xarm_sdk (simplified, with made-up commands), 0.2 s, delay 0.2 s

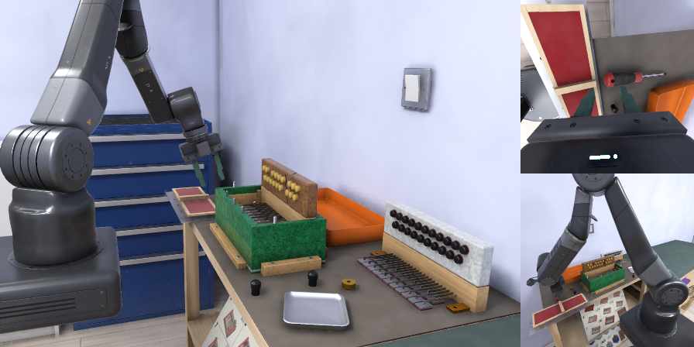R 439 336 73, 30 -6 -95, 95 1 30, 46. Base. Camera 161 -893 387, 32 92 -23, 95 -32 1
arm.set_servo_cartesian([438.6, 336.4, 72.6, 162.3, 3.6, 89.3])
arm.set_gripper_position(354)
base.move(0.0, 0.0, 0.0)

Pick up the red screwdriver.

arm.set_servo_cartesian([460.4, 334.7, 78.3, 163.8, 21.1, 126.3])
